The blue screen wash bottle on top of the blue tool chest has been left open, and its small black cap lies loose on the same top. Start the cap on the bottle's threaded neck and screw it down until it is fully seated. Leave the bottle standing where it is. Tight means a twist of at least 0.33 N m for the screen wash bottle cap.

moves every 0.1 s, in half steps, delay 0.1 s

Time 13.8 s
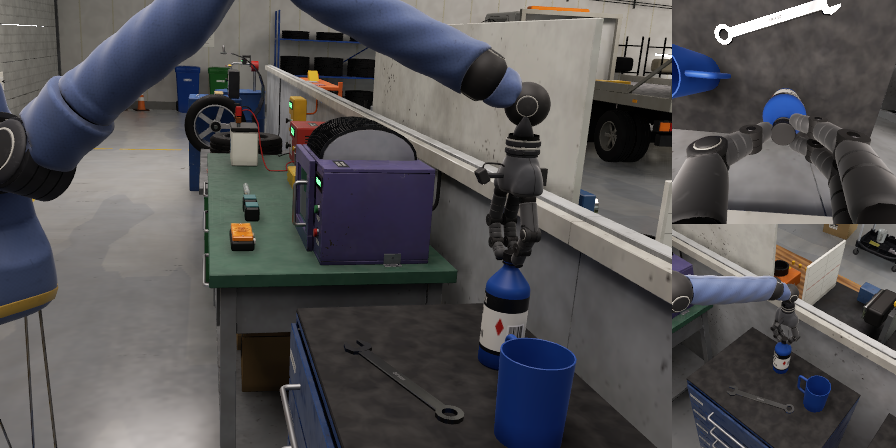C515 R584583549501600501480499598019t500475676i515516676m485517676e464463555

Rt500481503i500515504m500515504
Rt500480501i500515503m500515503
Rt500480500i500516503m500516503
Rt500481499i500515502m500516502
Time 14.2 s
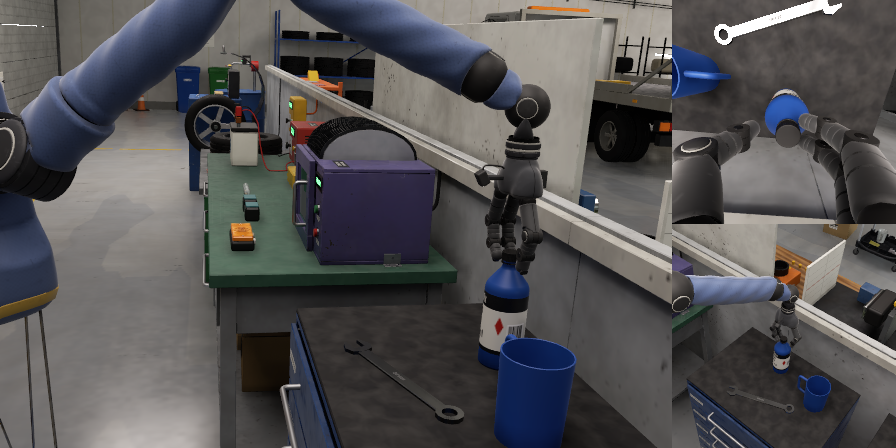C515 R584584549500600500480500598055t500454679i515530679m485532679e464463555

Rt500485498i500515501m500515501
Ri500512499m500512499
Ri500512499m500512499
Ri500512499m500511499
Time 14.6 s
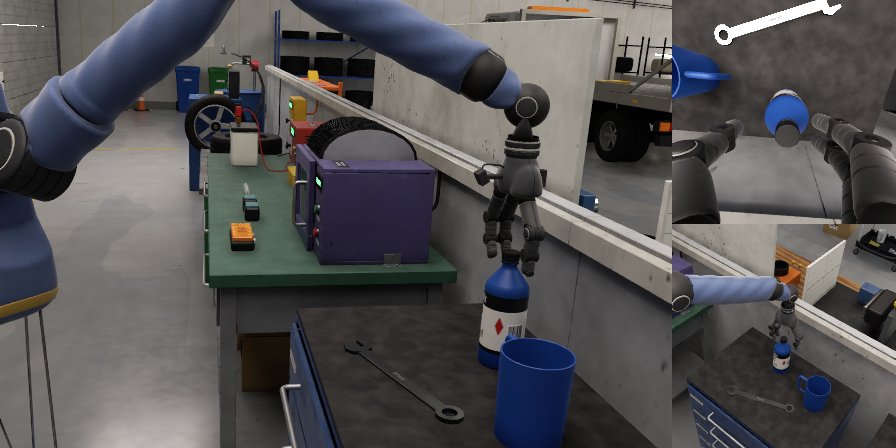C515 R584583549500600500480500598093t500433677i515548681m485550681e464463555

R496498499500502500500i500512498m500511498
Ri500511498m500510498
Ri500508498
hold
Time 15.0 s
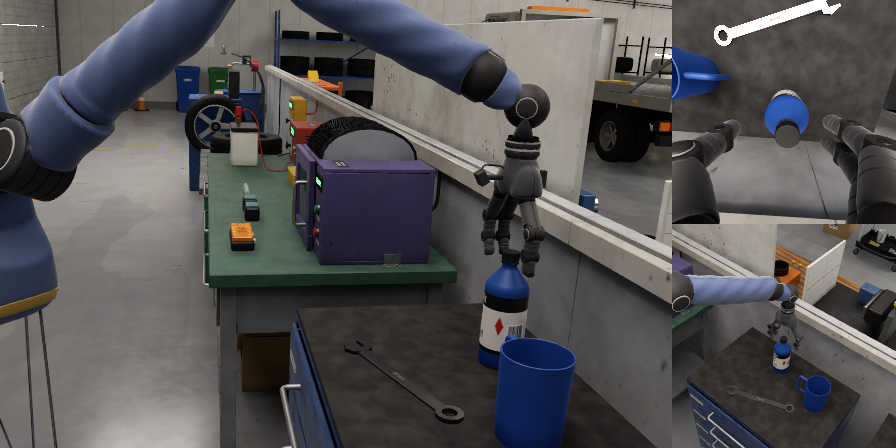C515 R584583549500600500481500598108t500432677i515562679m485563679e464463555

hold
R496494501
R496492501
hold
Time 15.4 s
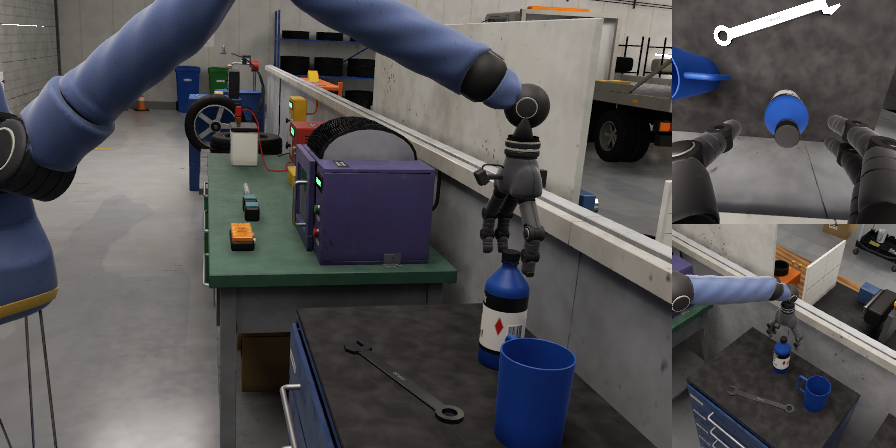C515 R584583549500600500481500598112t500432677i515566678m485566678e464463555

hold
hold
R498520500e523526508
R500544500e530534515
R500562500e534538517
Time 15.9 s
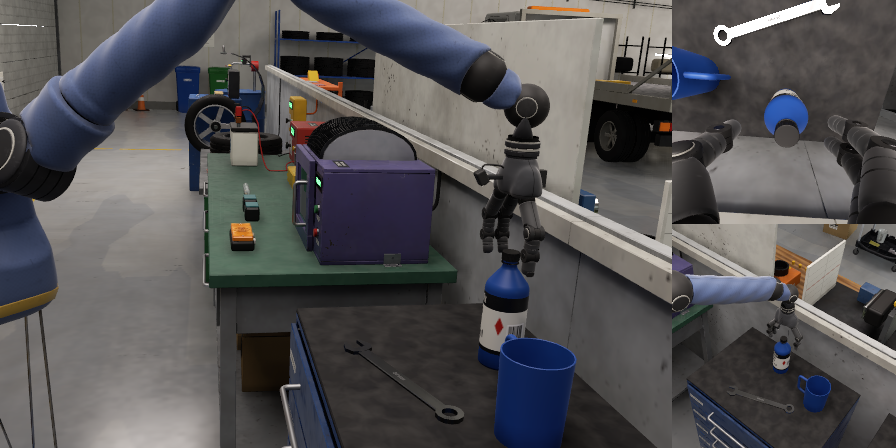C515 R584585550500600500481500598112t500432676i515567678m485567678e465463556

R498566500e535540511
R496564497e533542499
R494558497e531542493
R494550499e530540492
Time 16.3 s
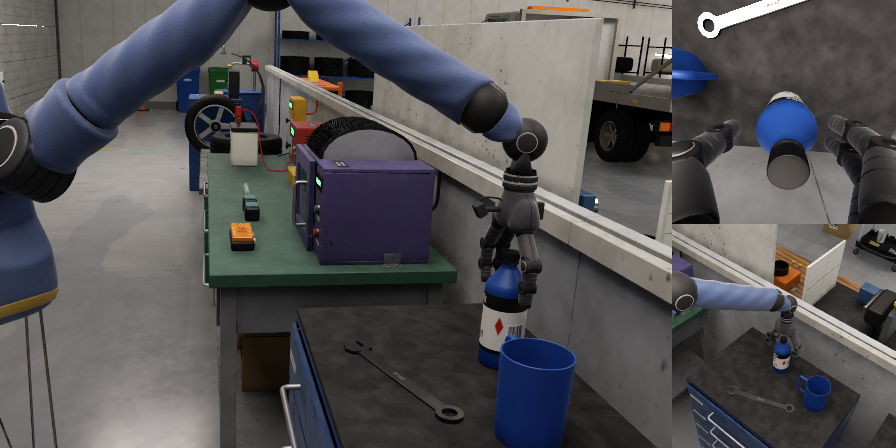C515 R584600550500600500481500598112t500432676i515567678m485567678e470469559

R496544499e527538494
R496538499e525536494
R496530499e523534495
R496530499e523534495
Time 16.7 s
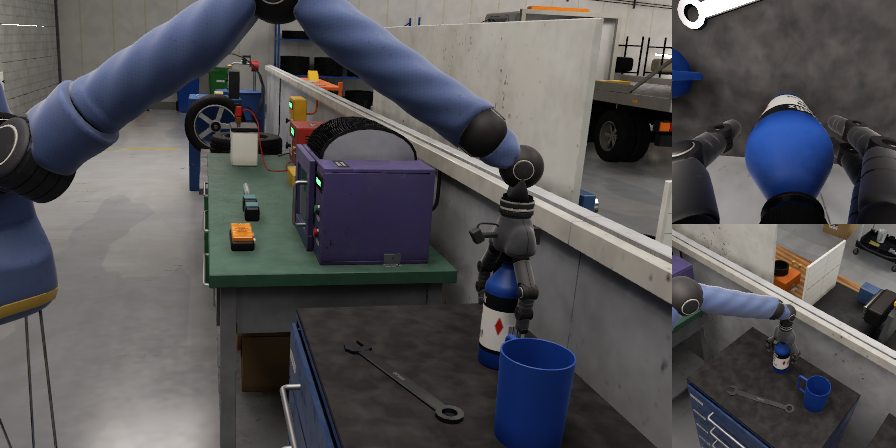C515 R584610549500600500481500598112t500432676i515567678m485567678e473473558

R496536499e523534497
R496538499e519530497
hold
R494538497
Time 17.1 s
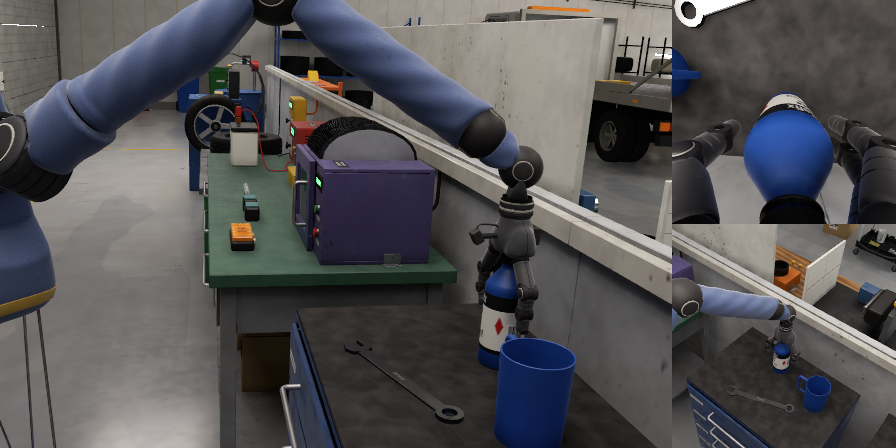C515 R584610550501600501481499598112t500432676i515567678m485567678e474475557

hold
R494538497
R494540497498506502500
R494540497498512502500
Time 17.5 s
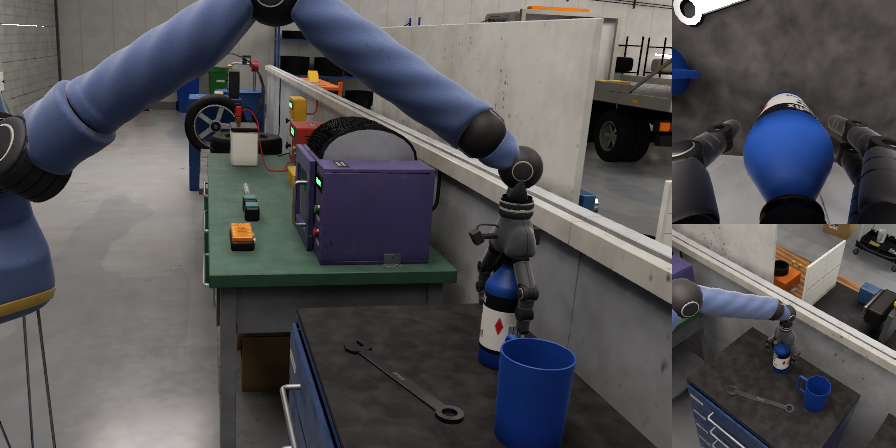C515 R585610550501600501481499598112t500432676i515567678m485567678e474475557

R494542497498522502500e517524505
R494542499497530504500e515522508
R492542499499534504500e518524503
R494542497500536502500e516524500
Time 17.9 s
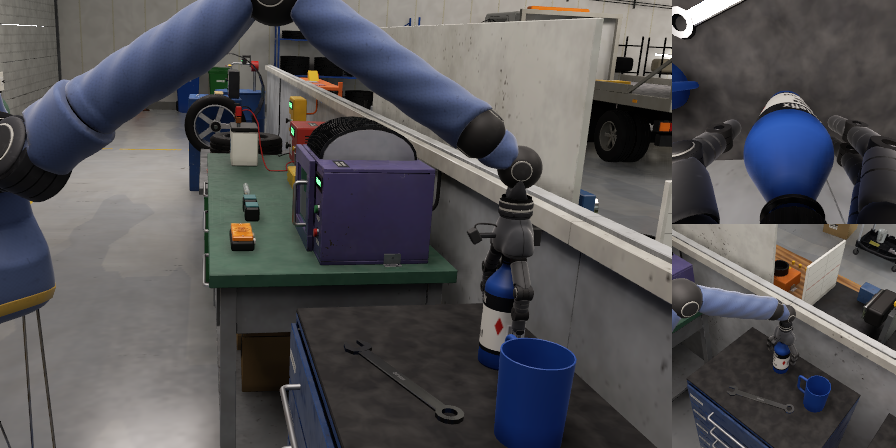C515 R585610550501600501495499600112t500432676i515567678m485567678e474475557

R494540497497538504500e516524504
R494540497497540504500e516526499
R494542497499538504500e516524500
R493540495499534504500e517524505
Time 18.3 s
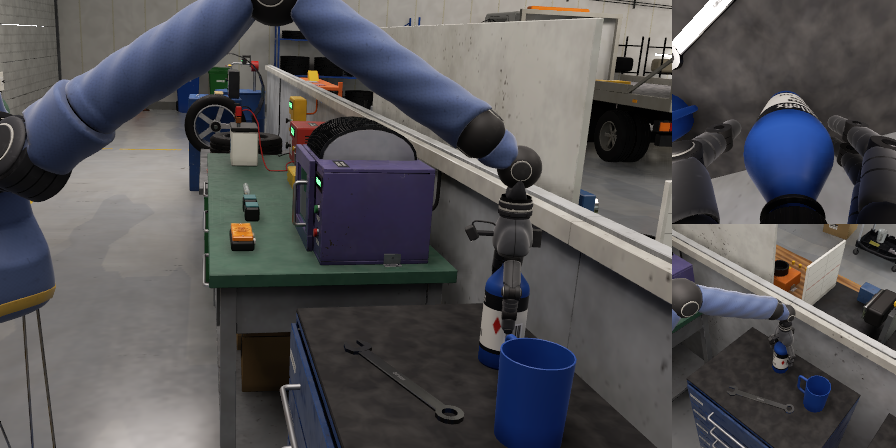C515 R585610550502600500522499598112t500432676i515567678m485567678e474475557

R493540495500530502500e516524499
R493540495500524502500e514524490
hold
hold
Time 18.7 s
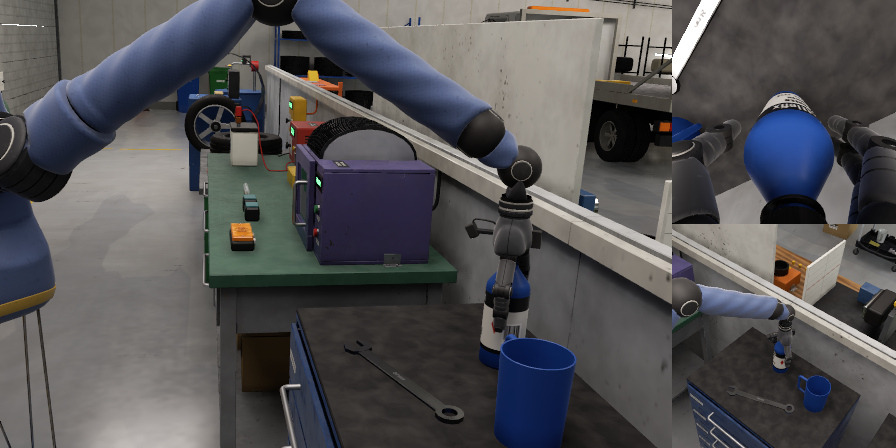C515 R585610550501600500541499591112t500432676i515567678m485567678e474475558

R493514495500506502500
R493484495
R495446495
R492406499
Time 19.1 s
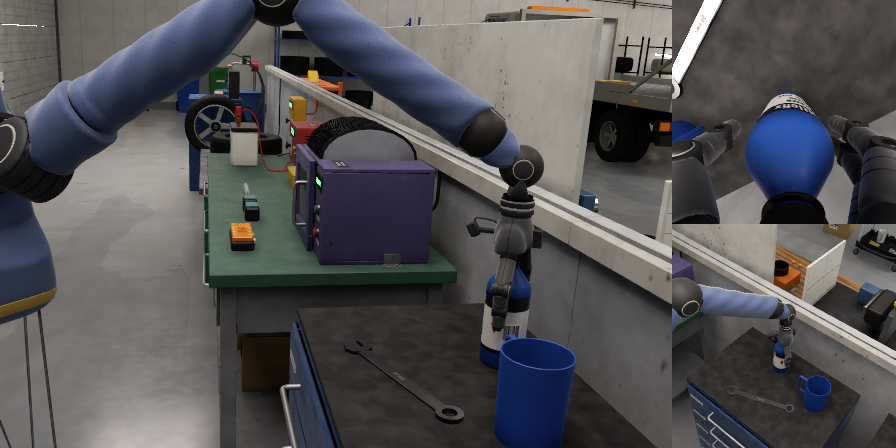C515 R585609550500600500543500590112t500432676i515567678m485567678e473474558

R490384502
R491388503
R498398502
R500404500500500500500
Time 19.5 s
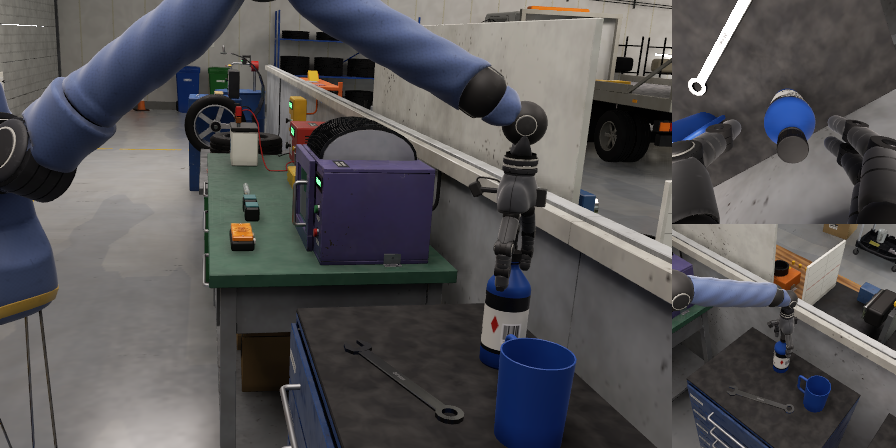C515 R584588549501600500544500590112t500432676i515567678m485567678e465464558

R494410499500500490500
R486410502497500477500e449446516
R469418505496500471500e434434536
R454432507497500467500e426432547
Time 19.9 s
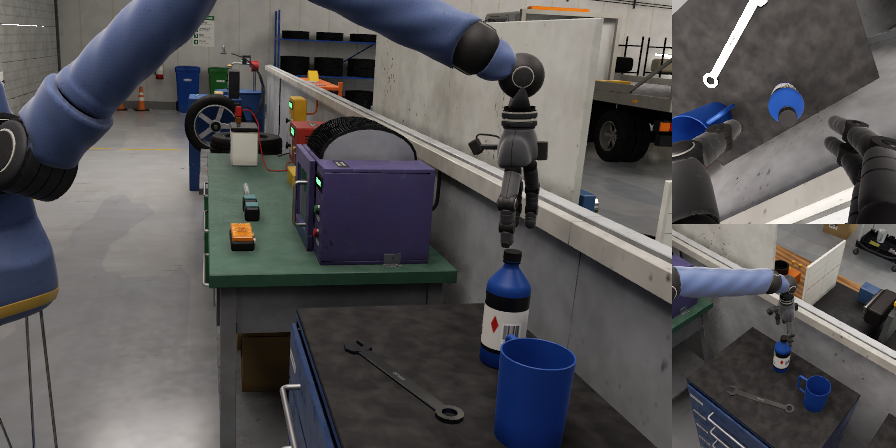C515 R584568549509600499544497590112t500432676i515567678m485567678e455453560

R440450507497498467500e421436554
R430466505497498467500e423444567
R430480505496500471500e435458577
R437490504497502477500e453476578
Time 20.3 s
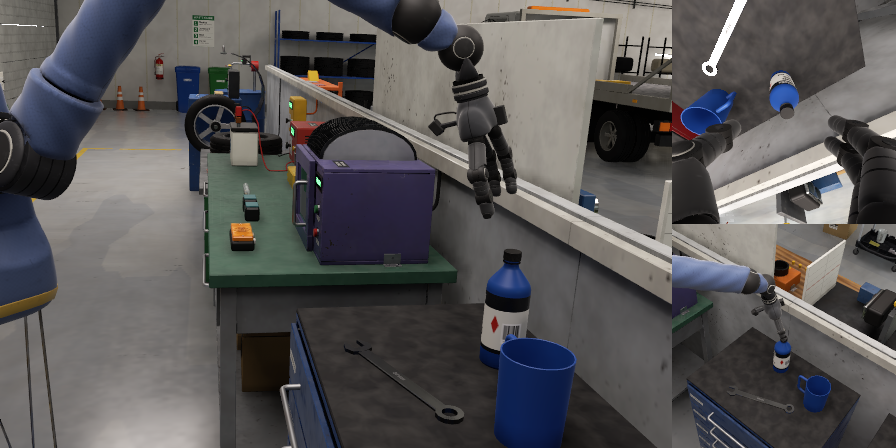C515 R572557551534594497541488590112t500432676i515567678m485567678e434436574

R461496504e482494548
R486498500500500498500e506506513
hold
hold
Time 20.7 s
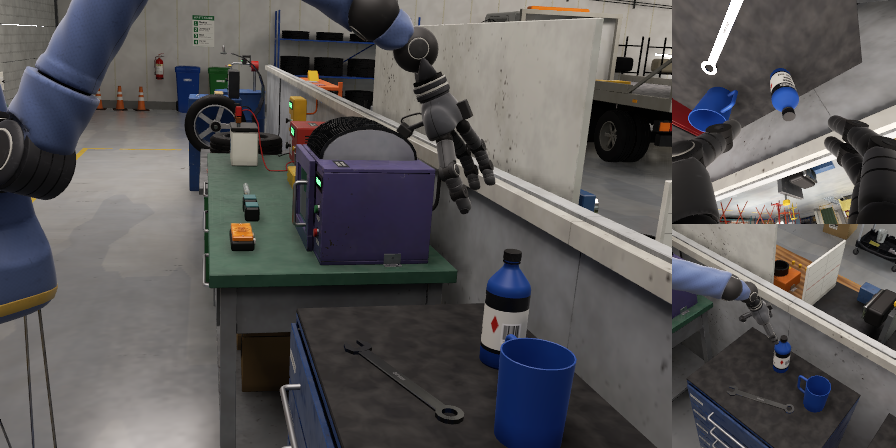C515 R564556552544590495540485590112t500432676i515567678m485567678e426432586

hold
hold
R495494503
R495494503
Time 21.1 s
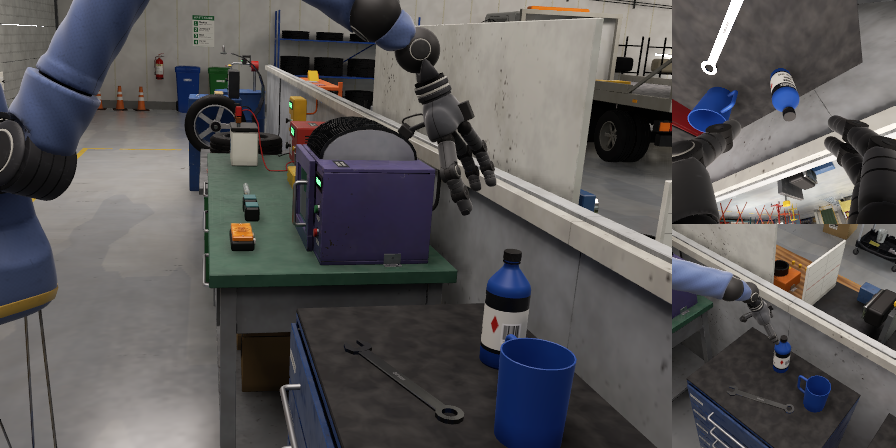C515 R564556551543590496540485590112t500432676i515567678m485567678e426432586

hold
hold
hold
hold
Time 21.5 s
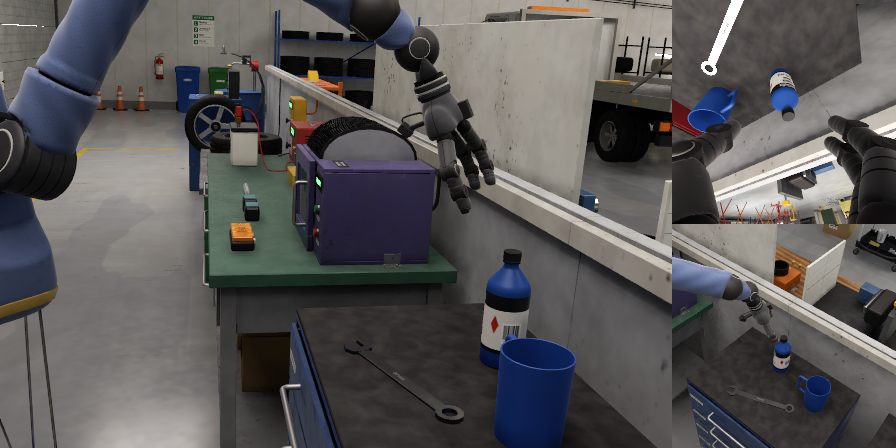C515 R564555552543590496540485590112t500432676i515567678m485567678e426432586

hold
hold
hold
hold
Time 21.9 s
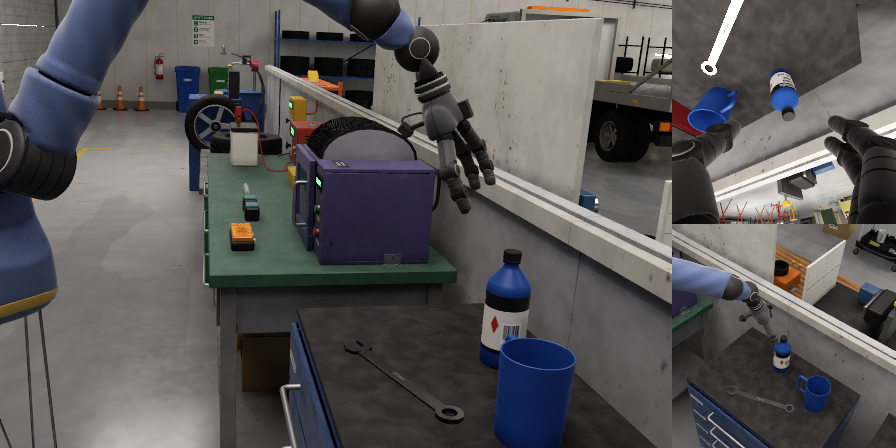C515 R564555552543590496540485590112t500432676i515567678m485567678e426432586

hold
hold
hold
hold
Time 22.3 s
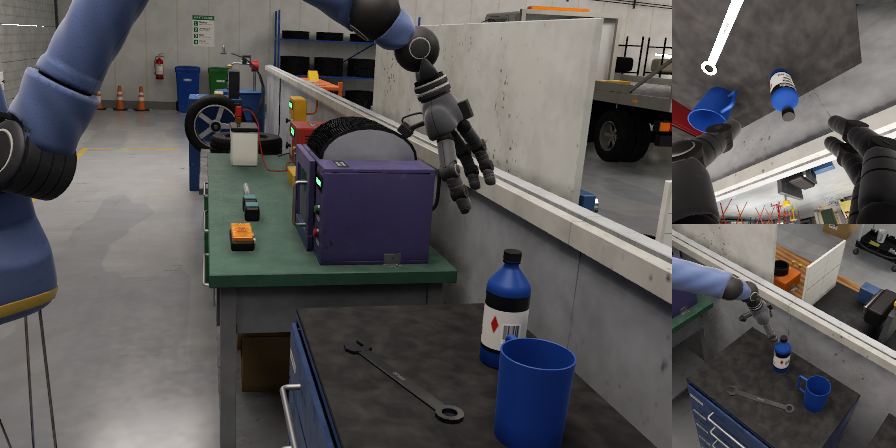C515 R564555552543590496540485590112t500432676i515567678m485567678e426432586

done
